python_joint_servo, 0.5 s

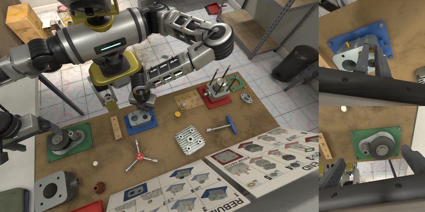R joints -4 89 26 131 -77 107 -138, 283 -349 225, 0 0 -100, 0 -100 0, 110. L joints 105 16 -116 127 89 -64 67, 274 35 77, 0 0 -100, 65 76 0, 13. Torso joints 391. Base. Camera 590 -49 736, -40 21 -89, 47 88 -1
right.servo_j([-0.071, 1.545, 0.447, 2.285, -1.337, 1.870, -2.400])
right.gripper.move(0.110)
left.servo_j([1.834, 0.278, -2.026, 2.213, 1.551, -1.120, 1.173])
left.gripper.move(0.013)
torso.move(0.391)
base.move(0.000, 0.000, 0.000)

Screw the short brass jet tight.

left.servo_j([1.827, 0.282, -2.020, 2.213, 1.547, -1.127, 1.253])
left.gripper.move(0.000)
